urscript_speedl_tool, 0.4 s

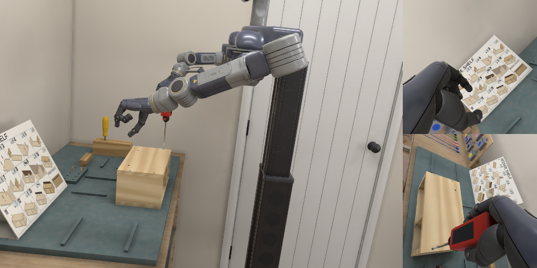R -111 318 1654, -6 100 -3, -51 -5 -86, 35, tips 1 21 122, 23 67 125, 6 74 127, -13 65 123, -28 64 110. L -206 306 1162, -40 91 13, 85 42 -32, 22, tips 15 -21 124, 15 -73 125, 7 -43 74, -10 -40 66, -21 -39 59. Base. Camera 678, 3 25 97, 99 -10 0

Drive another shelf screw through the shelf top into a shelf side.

speedl(in_tool([0.001, -0.001, 0.006, 0.00, 0.00, 0.01]), a=5) # right
rq_move(202) # right
set_thumb([0.000, 0.000, 0.000]) # right
set_index([0.000, 0.000, 0.000]) # right
set_middle([0.000, 0.000, 0.000]) # right
set_ring([0.000, 0.000, 0.000]) # right
set_little([0.000, 0.000, 0.000]) # right
speedl(in_tool([0.000, 0.000, 0.000, 0.00, 0.00, 0.00]), a=5) # left
rq_move(196) # left
set_thumb([0.000, 0.000, 0.000]) # left
set_index([0.000, 0.000, 0.000]) # left
set_middle([0.000, 0.000, 0.000]) # left
set_ring([0.000, 0.000, 0.000]) # left
set_little([0.000, 0.000, 0.000]) # left
set_base([0.000, 0.000, 0.000])
